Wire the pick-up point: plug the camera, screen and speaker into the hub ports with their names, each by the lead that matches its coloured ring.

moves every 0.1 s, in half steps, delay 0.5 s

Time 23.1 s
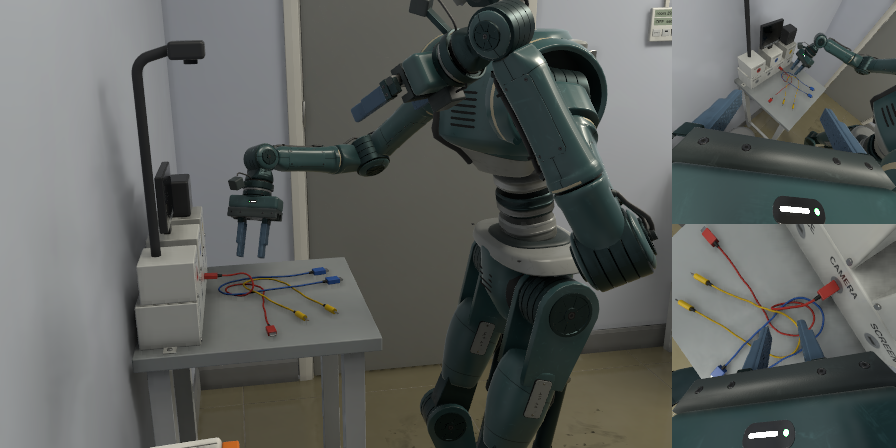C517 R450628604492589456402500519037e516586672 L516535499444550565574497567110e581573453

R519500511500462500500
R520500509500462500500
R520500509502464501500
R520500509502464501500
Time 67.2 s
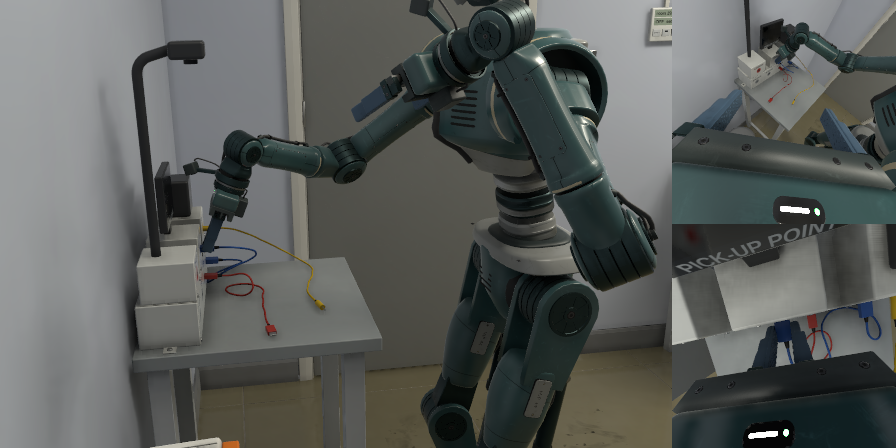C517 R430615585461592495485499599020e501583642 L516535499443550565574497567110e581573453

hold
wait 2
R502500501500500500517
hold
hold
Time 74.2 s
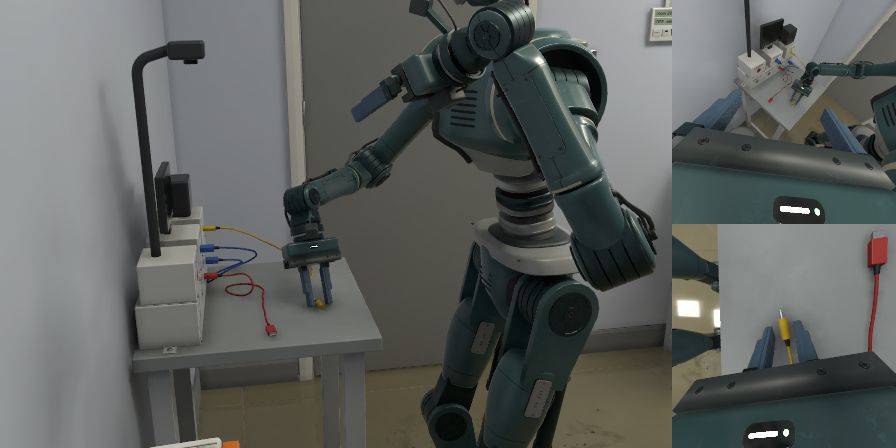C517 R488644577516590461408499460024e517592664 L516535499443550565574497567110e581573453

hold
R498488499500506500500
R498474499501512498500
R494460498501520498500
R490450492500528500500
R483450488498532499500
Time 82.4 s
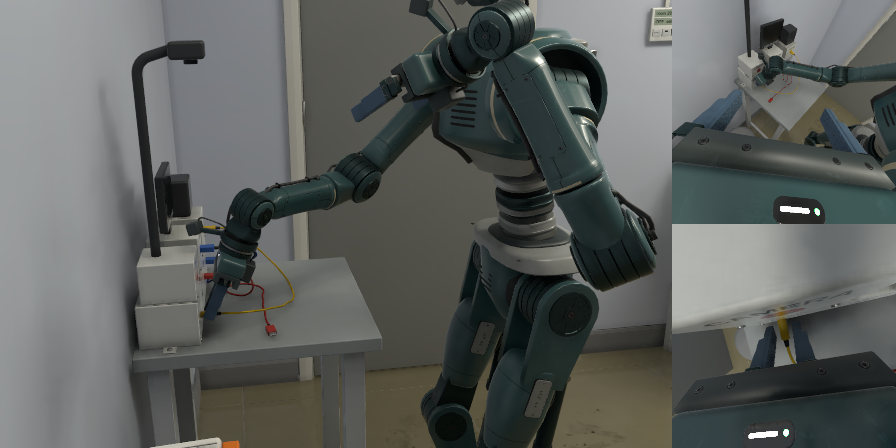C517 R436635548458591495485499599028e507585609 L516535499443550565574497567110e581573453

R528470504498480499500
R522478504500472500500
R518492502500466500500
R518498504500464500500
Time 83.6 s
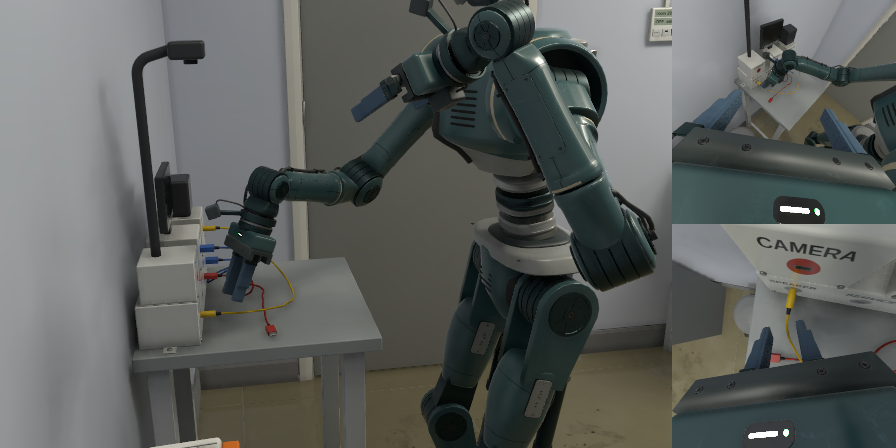C517 R448627550467592478444500583033e508591623 L516535499444550565574497567110e581573453

R521500506501464498500
R519500505500464500500
R519502505500464500500
R519502505498464499500
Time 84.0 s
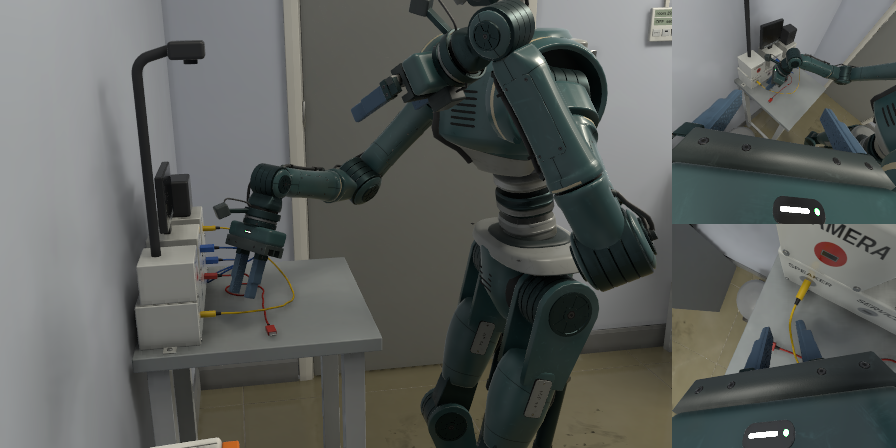C517 R452627551474592470424500564033e508592629 L516535499444550565574497567110e581573453

R519504505500466500500
R519506505500466500500
R519508505501464498500
R519510505501464498500
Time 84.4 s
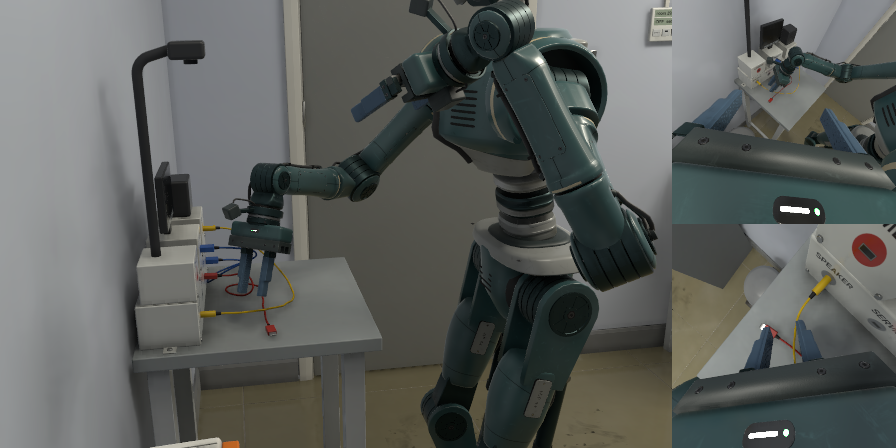C517 R457627552484592464409500541033e507591633 L516535499444550565574497567110e581573453

R520514503500464500500
R520526499500468500500
R517534493500474500500
R510534489500484500500
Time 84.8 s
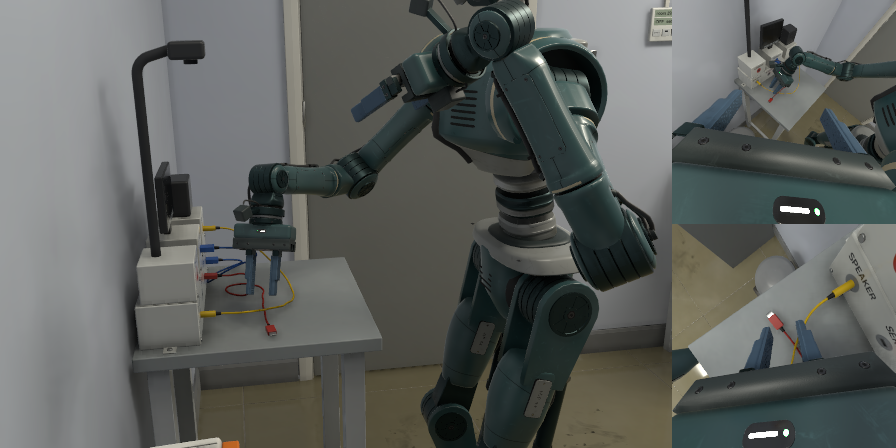C517 R461628554495592461401501516033e506590636 L516535499443550565574497567110e581573453

R506528489500494500500
R502518494
R501506498
hold
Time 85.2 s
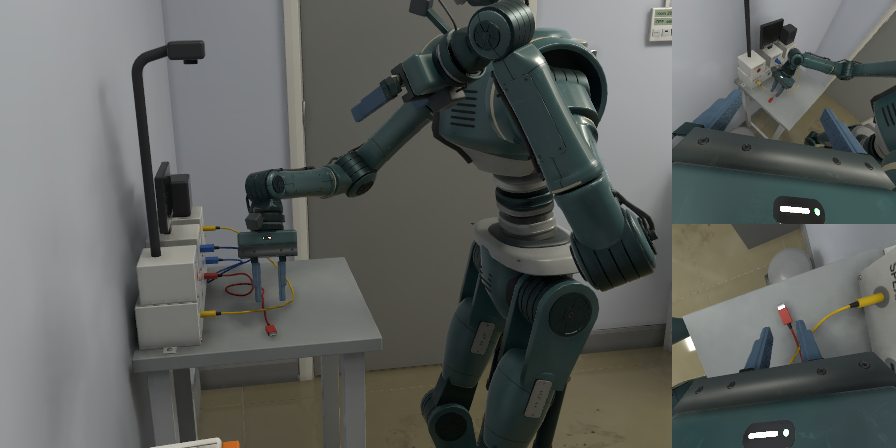C517 R465633554505592461401501490033e506590637 L516535499443550565574497567110e581573453

hold
hold
R498502499500498500500
R496506499500494500500
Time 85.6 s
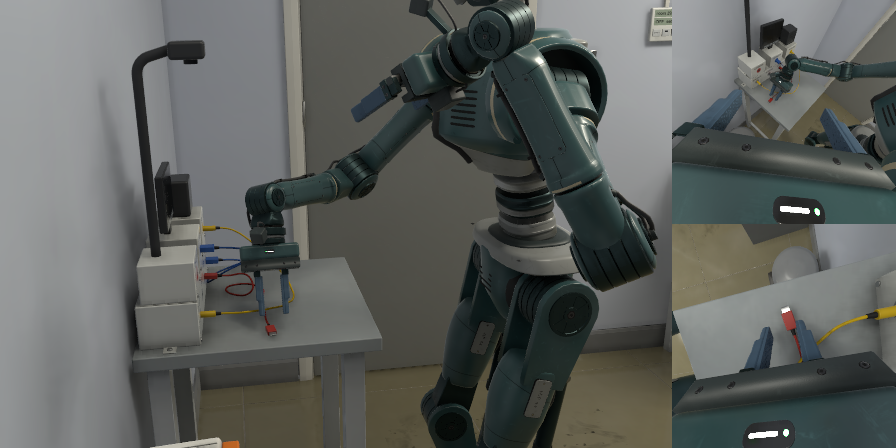C517 R466638552507592461401501485033e506590635 L516535499443550565574497567110e581573453

R495508496500492500500
R495510496501490503500
R494508498501490503500
R492508497499492502500
R495508496499494502500
R499510496500496500500
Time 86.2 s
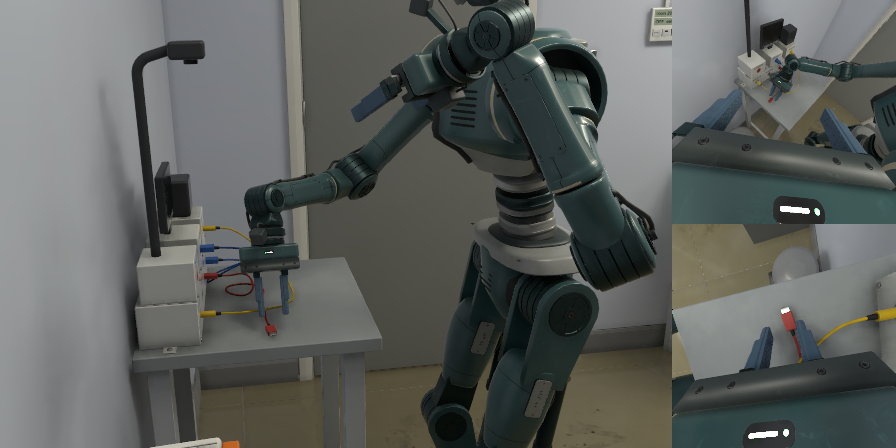C517 R466638552508592461401501483033e506590634 L516535499443550565574497567110e581573453

R499510496
R501512496
R501512496
R501512496
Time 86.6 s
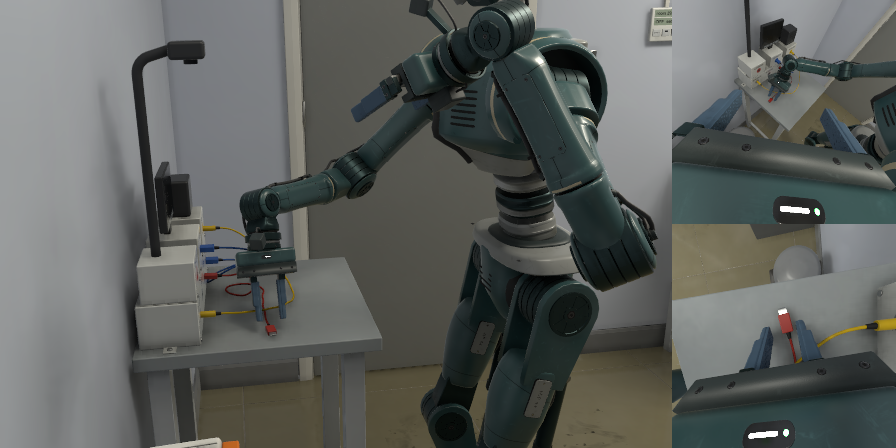C517 R465640551510592462403500476033e505589632 L516535499443550565574497567110e581573453

R501510496
R502510494
R502510494
R500500500
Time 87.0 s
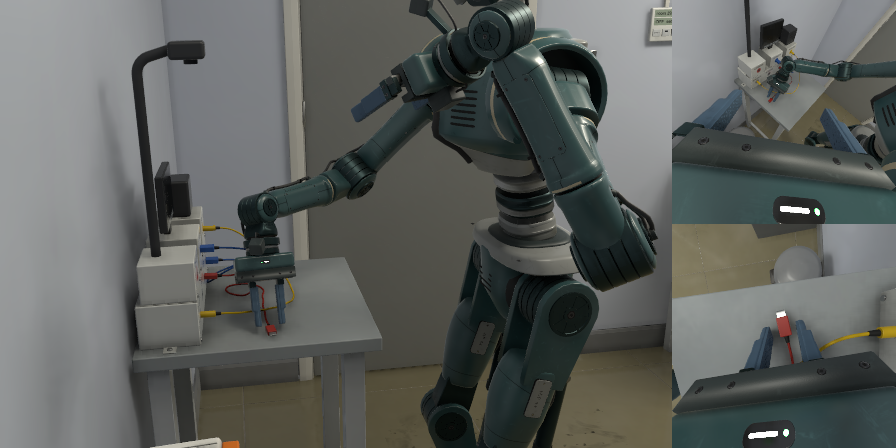C517 R465642550510592462403500474033e505589630 L516535499444550565574497567110e581573453

hold
hold
hold
hold
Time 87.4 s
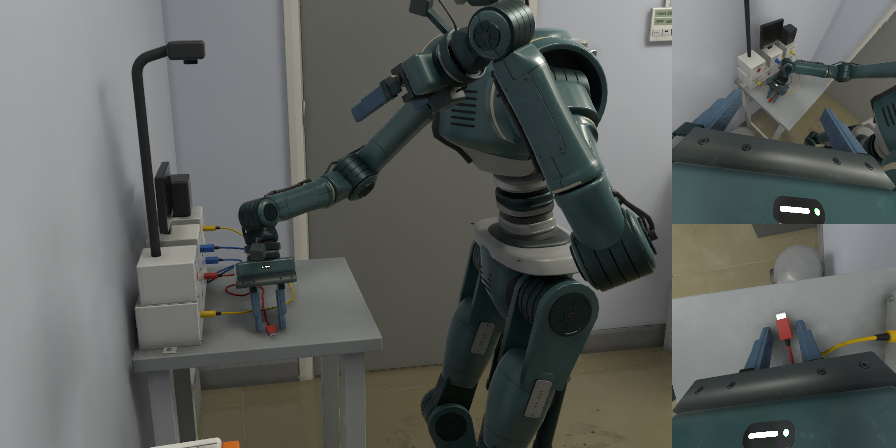C517 R465644550510592463403500474033e506589629 L516535500443550565574497567110e581573453

hold
R501500498500500500467
hold
hold
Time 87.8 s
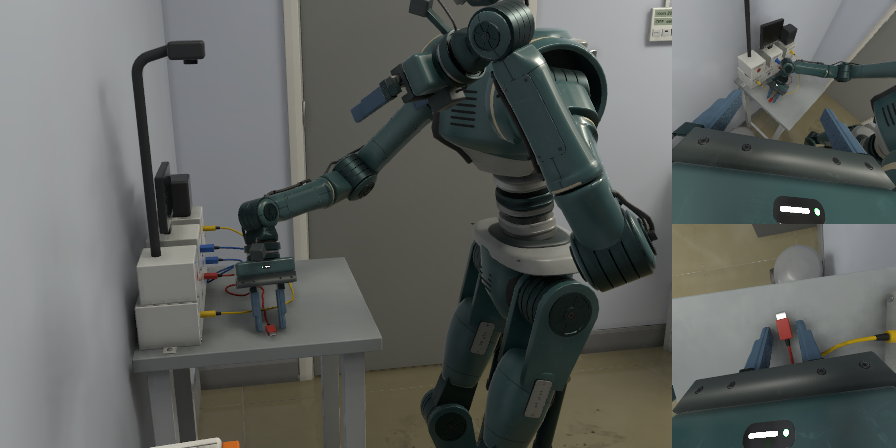C517 R465644550510592463403500474033e506590630 L516535499443550565574497567110e581573453

hold
hold
hold
hold
hold
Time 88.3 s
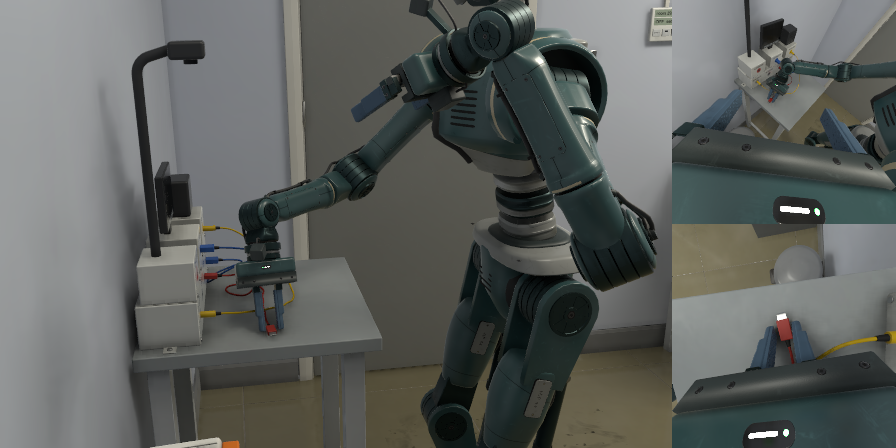C517 R465644549510592463403500474018e506590629 L516535499443550565574497567110e581573453

R500486500500504500500
R497470501500510500500
R496458501497520501500
R493456502497530501500
R491462501498534499500
R487472500499536497500
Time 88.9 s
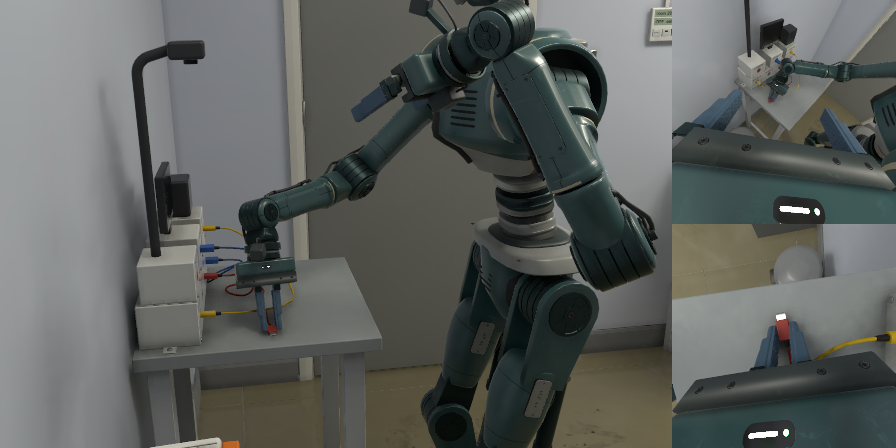C517 R465644549510592463403500475016e506590629 L516535499444550565574497567110e581573453

R487478502500536500500
R487480502500536500500
R487480502498536499500
R487480502498536499500
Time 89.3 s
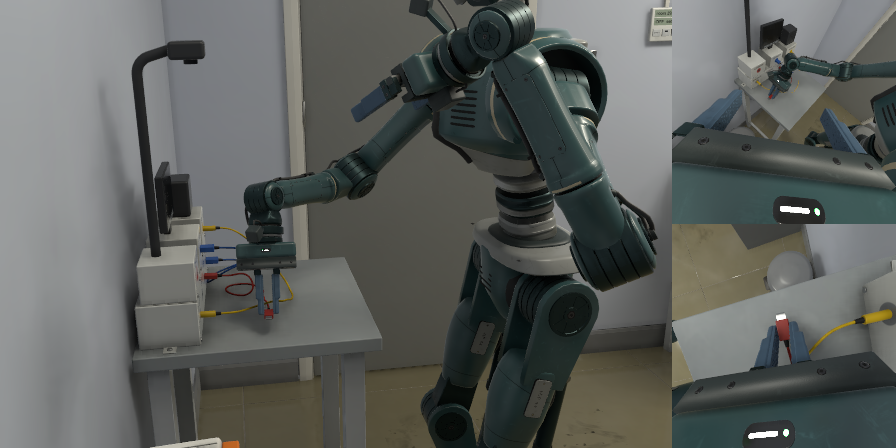C517 R464635550502592460400499492016e506590633 L516535499444550565574497567110e581573453

R487480502500536500500
R485482501500536500500
R485484501500536500500
R484482503500536500500
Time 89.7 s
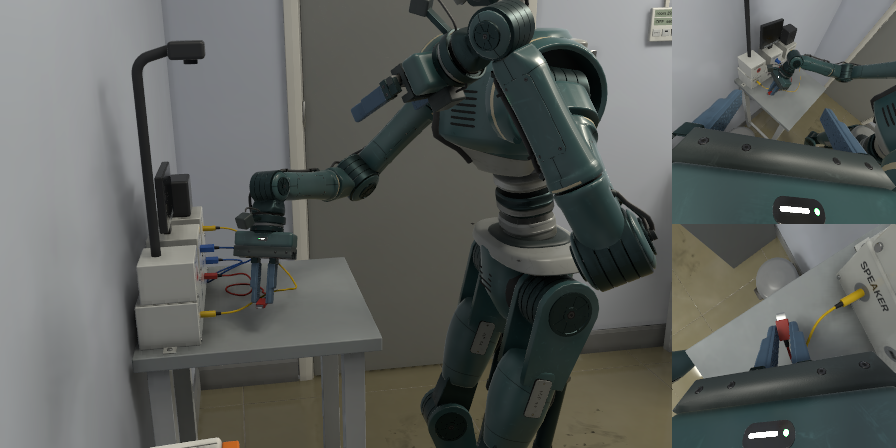C517 R461630550492592461402500520016e507591634 L516535499444550565574497567110e581573453

R484482503500536500500
R484484503500536500500
R484484503500536500500
R485484505500538500500
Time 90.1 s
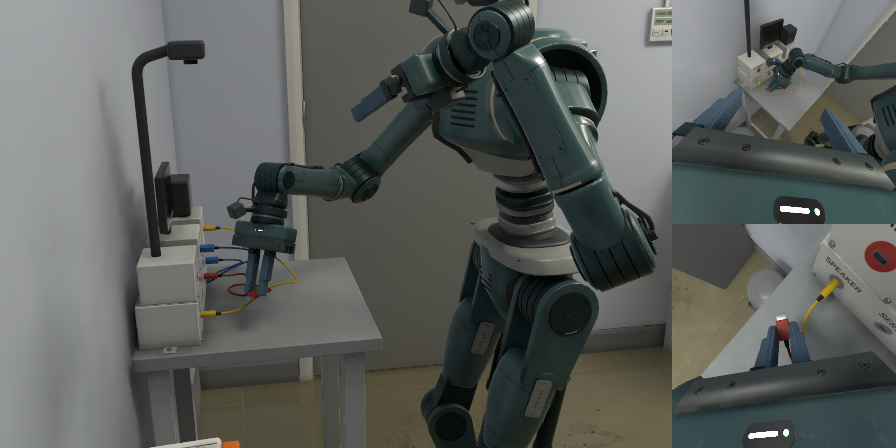C517 R458626550481591464411500546016e508592632 L516535499444550565574497567110e581573453

R486482503499538502500
R486482503499536502500
R486482503500536500500
R486484503500536500500
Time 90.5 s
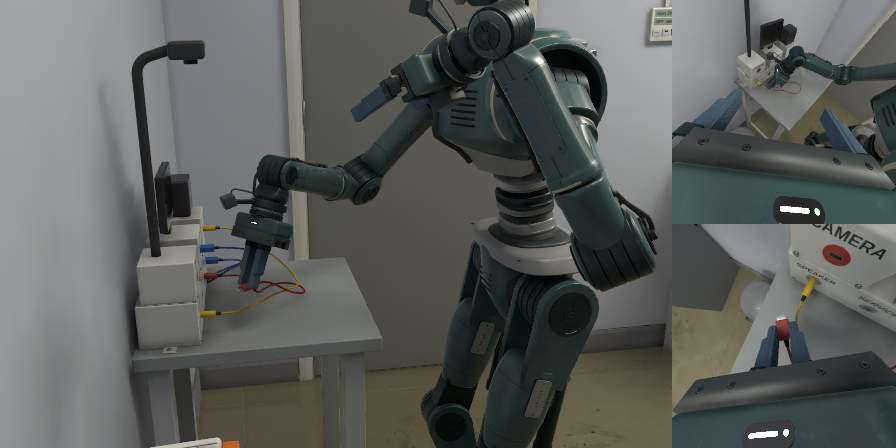C517 R454622551472591470427500569016e508592629 L516535499444550565574497567110e581573453

R484484503500536500500
R480484501500534500500
R475486499500530500500
R470492500500526500500
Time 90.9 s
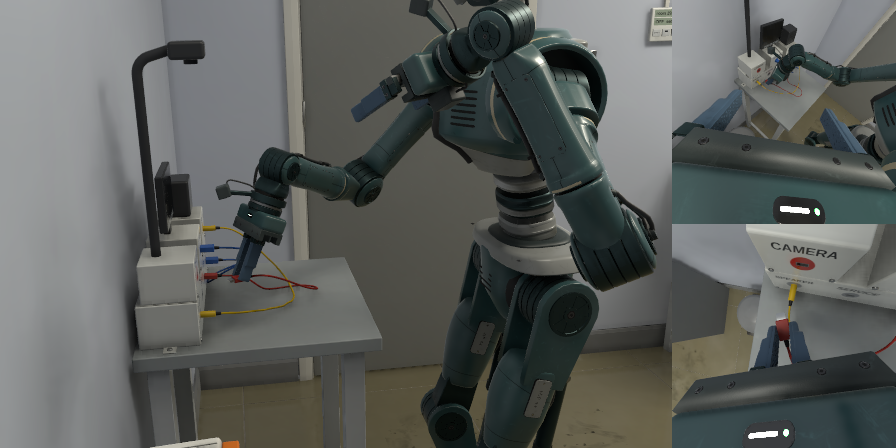C517 R451618552464591479449500586016e509592625 L516535499443550565574497567110e581573453

R469496497499516502500
R474502497499506502500
R485502499
hold
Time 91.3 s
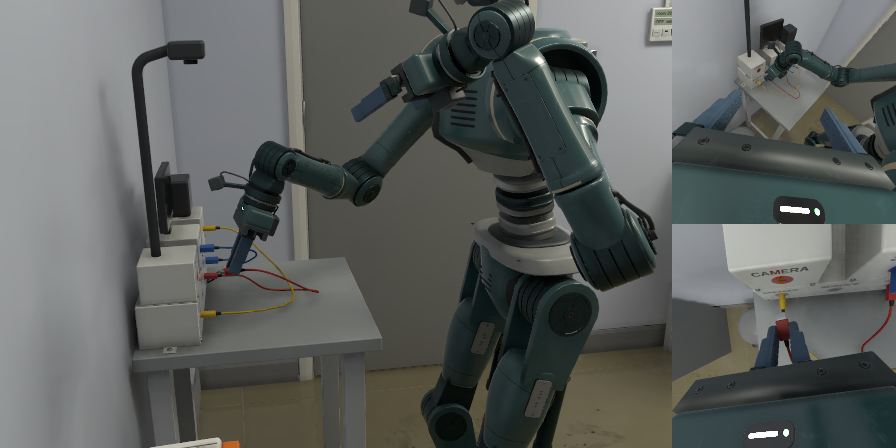C517 R447615552460591489474500597016e508590619 L516535499443550565574497567110e581573453

R500500500
hold
hold
R498500499501500498500
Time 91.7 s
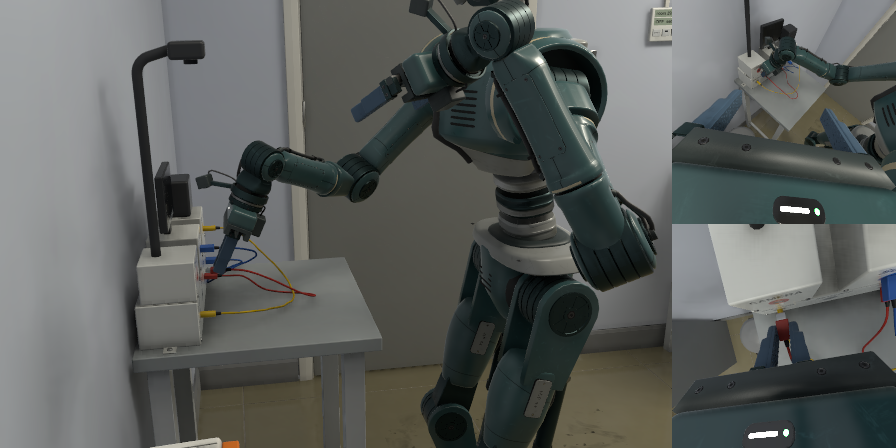C517 R441614552458591493484500599016e506587614 L516535499443550565574497567110e581573453

R494502500
R490502498501500498500
R490504498501502498500
R491502497
R489500496
R488498498
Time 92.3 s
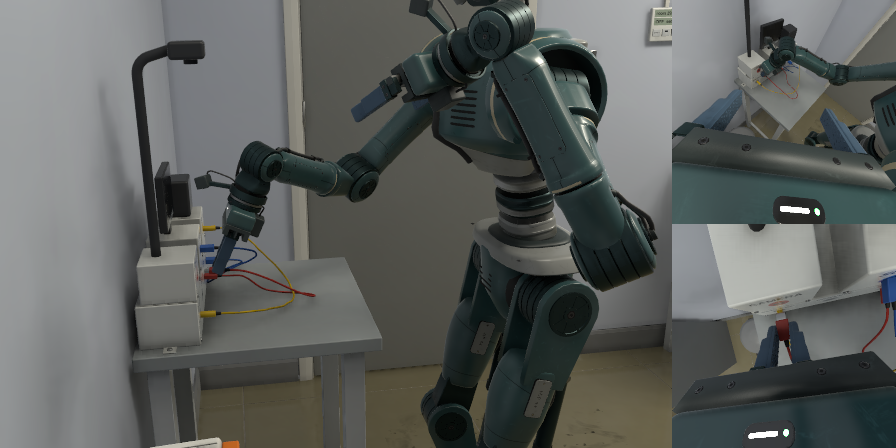C517 R441614552458591493484500599016e506586614 L516535499444550565574497567110e581573453

R490500498
R488500498
R485500499
R484500498
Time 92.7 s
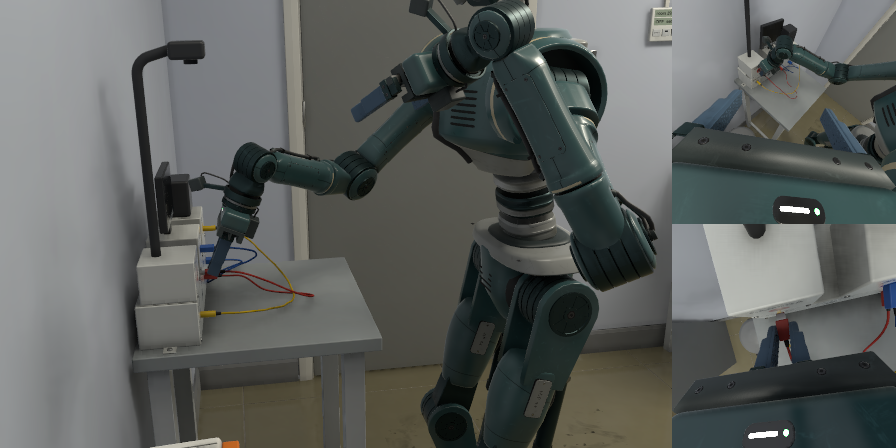C517 R439615551459591494485500599016e505584613 L516535499443550565574497567110e581573453

R480500497
R480500497
R480500497
R474500495
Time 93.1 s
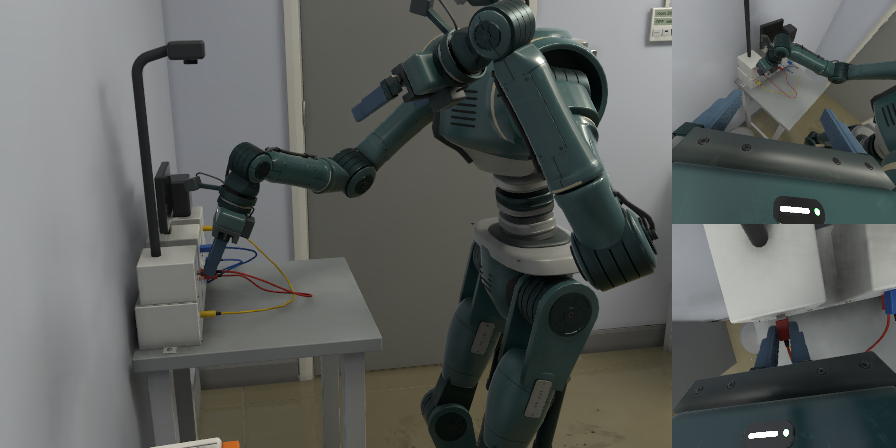C517 R437615551460591494485499599016e504583612 L516535500443550565574497567110e581573453

R470500495
R496502499499500502500
R496502499498500506500
hold
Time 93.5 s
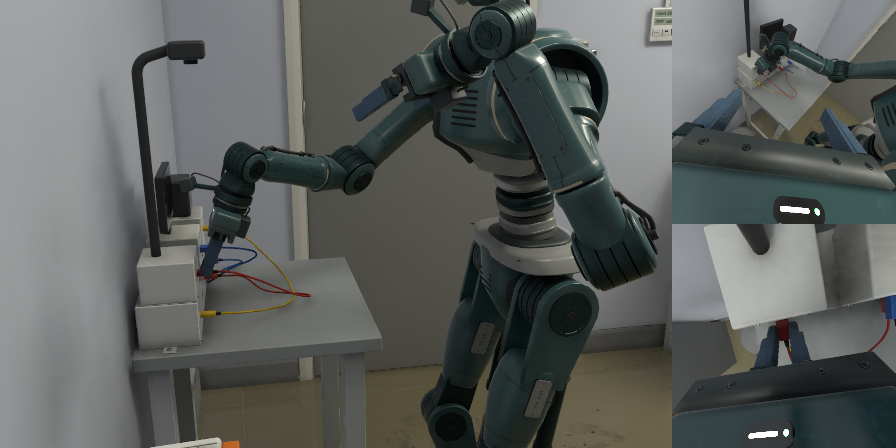C517 R435615551461592495485499599016e503581610 L516535500443550565574497567110e581573453

hold
R494502498
hold
R496500499
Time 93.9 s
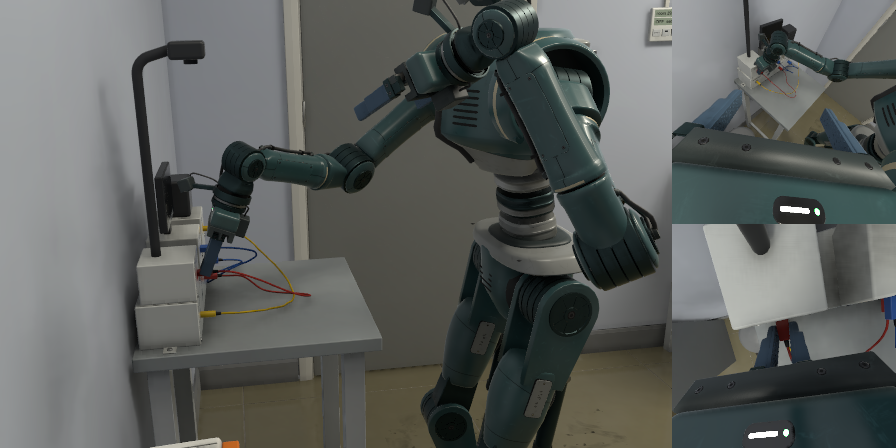C517 R435615551462592495485499599016e503581610 L516535500443550565574497567110e581573453

R500500500499498504500
R502500501
hold
hold
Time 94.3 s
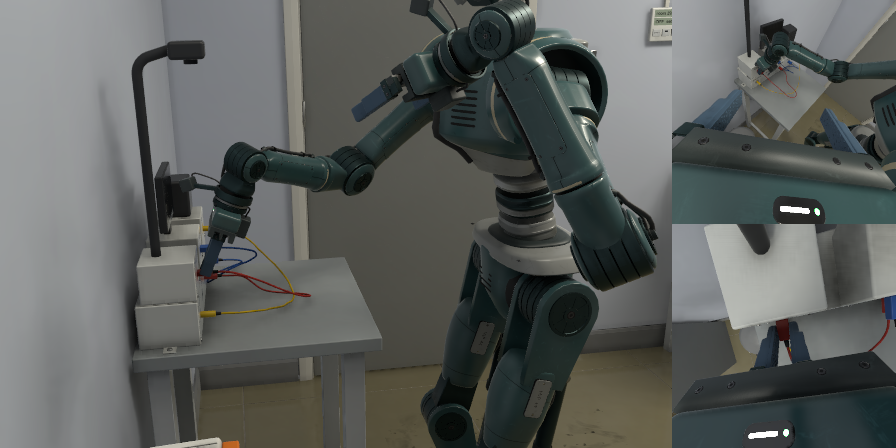C517 R435615551461592495485499599016e503582611 L516535500443550565574497567110e581573453

R503500499500500500517
hold
hold
hold
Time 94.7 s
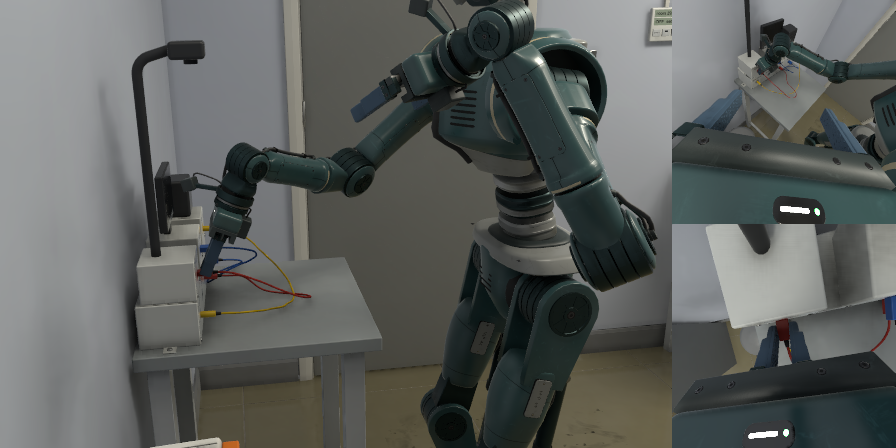C517 R435615551459591494484500599016e504583611 L516535499444550565574497567110e581573453

R502496501
R506486502
R517476506
R532466512501500498500
R549466518
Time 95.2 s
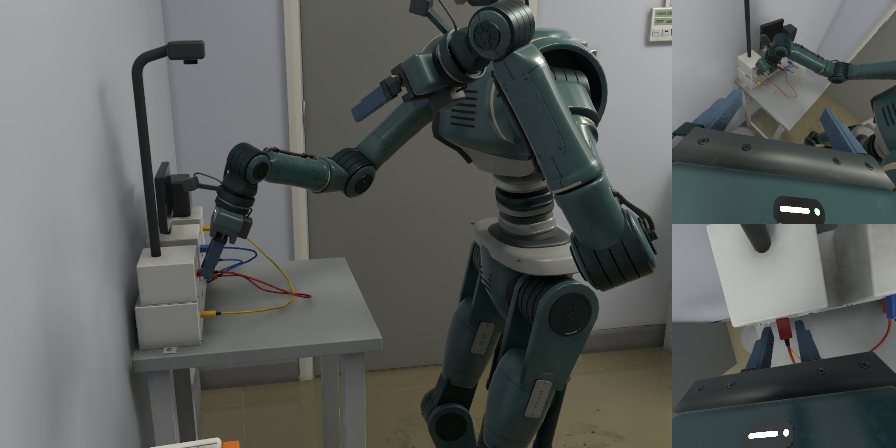C517 R436615551459591494484500599033e504583611 L516535499443550565574497567110e581573453

R565474526501500496500
R578484537502500494540
R578488543502500494540
R575490544500500494540
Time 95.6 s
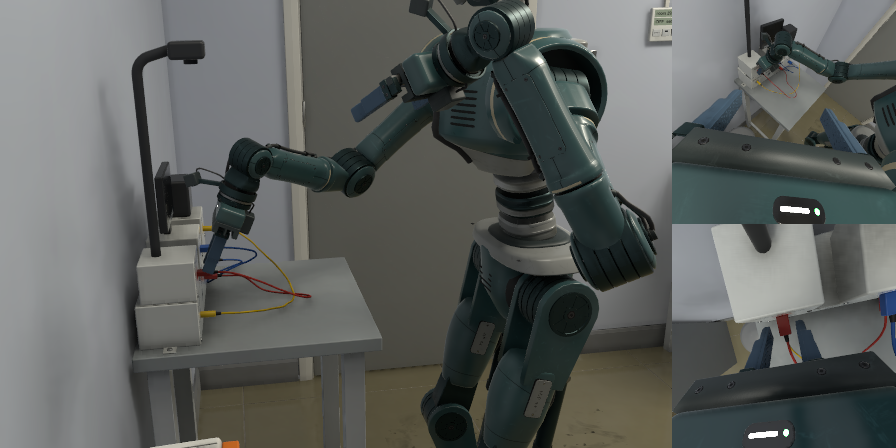C517 R438612551459591494484500599033e504583612 L516535499444550565574497567110e581573453

R571488545500502494540e515522541
R560490541502502494540e486496561
R544494531502500494540e471480562
R525496520501500496539e476480544
